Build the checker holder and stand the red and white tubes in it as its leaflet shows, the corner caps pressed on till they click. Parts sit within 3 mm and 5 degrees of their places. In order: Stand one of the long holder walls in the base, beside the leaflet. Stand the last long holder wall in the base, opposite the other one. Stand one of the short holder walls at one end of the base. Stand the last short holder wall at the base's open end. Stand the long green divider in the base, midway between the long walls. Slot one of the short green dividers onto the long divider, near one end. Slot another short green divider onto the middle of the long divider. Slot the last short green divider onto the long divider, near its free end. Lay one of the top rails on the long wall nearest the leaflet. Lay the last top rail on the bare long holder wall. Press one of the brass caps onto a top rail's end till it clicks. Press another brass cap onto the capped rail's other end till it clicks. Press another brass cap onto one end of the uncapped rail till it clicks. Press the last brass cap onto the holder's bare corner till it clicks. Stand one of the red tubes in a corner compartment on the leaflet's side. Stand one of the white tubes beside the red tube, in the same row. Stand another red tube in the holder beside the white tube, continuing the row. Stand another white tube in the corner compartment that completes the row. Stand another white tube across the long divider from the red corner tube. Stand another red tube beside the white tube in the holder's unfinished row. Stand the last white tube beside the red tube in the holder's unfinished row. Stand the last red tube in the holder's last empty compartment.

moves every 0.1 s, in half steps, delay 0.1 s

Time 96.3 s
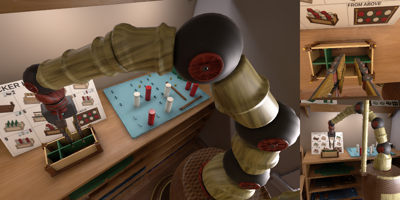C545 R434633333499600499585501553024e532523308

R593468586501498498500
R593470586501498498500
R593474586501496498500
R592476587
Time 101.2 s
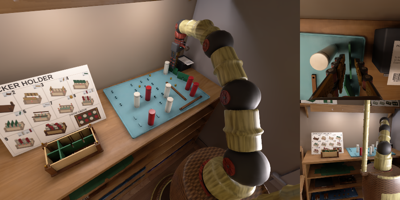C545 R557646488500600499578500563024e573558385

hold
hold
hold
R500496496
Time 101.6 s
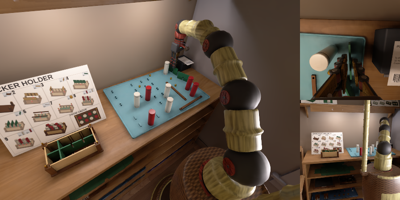C545 R557646488500600499578500563005e573558385

hold
hold
hold
R499494497
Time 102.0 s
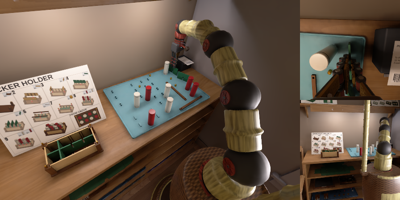C545 R557646488500600499578500563004e573558385

R499478497
R500458496
R500432488
R502418480
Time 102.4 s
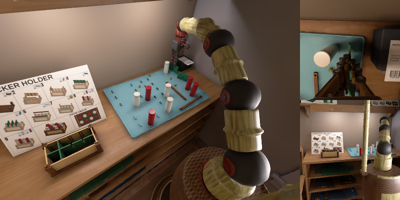C545 R557639487500600499578500563004e573555384

R506420462
R510440441500502500500
R503462420
R494476405
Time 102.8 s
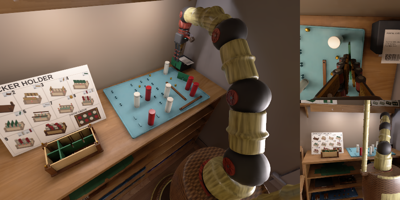C545 R558626476500600500578500562004e575540372

R476480392
R458476387498502499500
R445472386
R437470390497502501500
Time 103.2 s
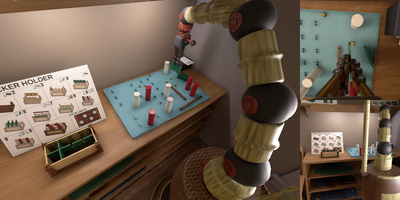C545 R551622452500600501579499562004e573525351

R432472395497502501500
R430474395497502501500
R424476397497504501500
R422478400
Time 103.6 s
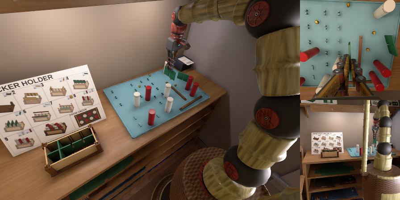C545 R536616429500600501580499560004e571516334

R419484401
R417488404497502501500
R414492407
R411496407498502503500
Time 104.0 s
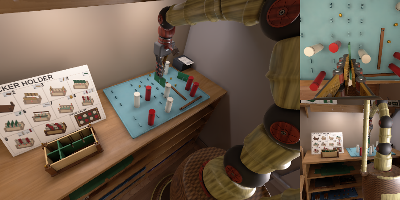C545 R518614408501600501581499559004e569512321

R409500411498502503500
R408502413
R407504414499502502500
R407506414499504502500
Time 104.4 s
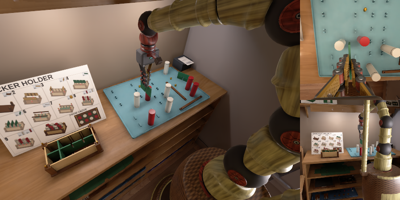C545 R498616388501600501582499558004e565512314

R407506414
R407506414
R407504414498502503500
R407504414
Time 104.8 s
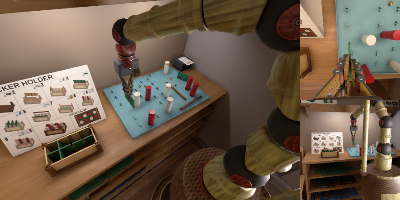C545 R477618369501600501583499556004e558513311

R405504413496502502500
R404506415
R404506415499502502500
R405504413499504502500
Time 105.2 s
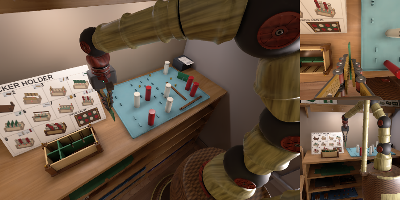C545 R457620350501600500584499555004e548516309

R406504411
R407506414
R411508419
R417510425498502503500
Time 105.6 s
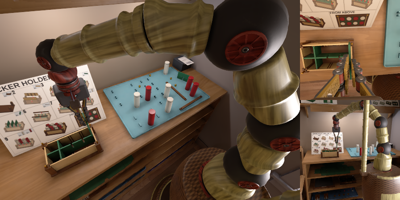C545 R437622332501600500584499554004e534521305

R433516437
R451520452
R471520471
R487516487
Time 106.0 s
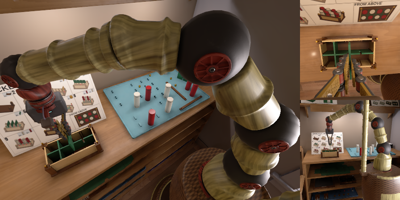C545 R426626321500600500585500553004e525525303

R498510496
hold
hold
hold
hold
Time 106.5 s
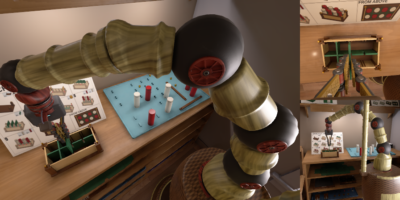C545 R425628321500600499585500553004e525526303

R504496500
hold
R504496500
hold
hold
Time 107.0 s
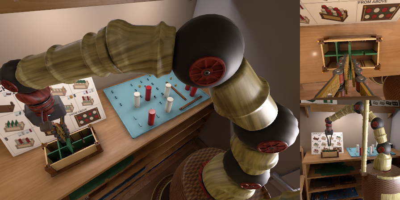C545 R425628321500600499585500553004e525526303

hold
R504498500
R503500502
R503502502
R503502499
R503502499
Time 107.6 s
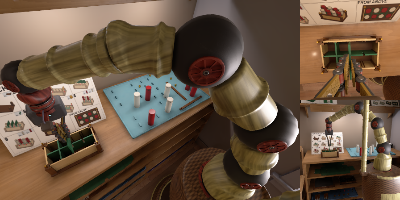C545 R425629321500600499585500553004e525526303

R503502499
R503502499
hold
R503496499502500501500
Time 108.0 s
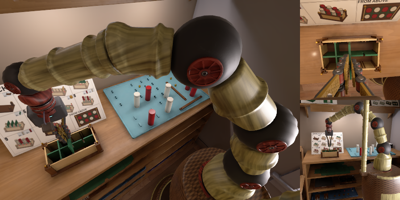C545 R425630321500600499585500553004e524527303

hold
hold
hold
R503500499
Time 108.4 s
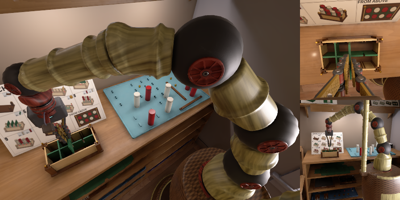C545 R425630321500600500585500553004e525526303

R503506499
R503508499
R503508499
R503508499
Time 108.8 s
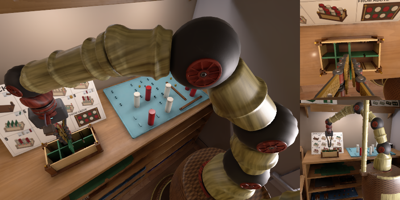C545 R425632321500600500585500553004e524527303

R504508500
R504506500
R503506499
R503508499
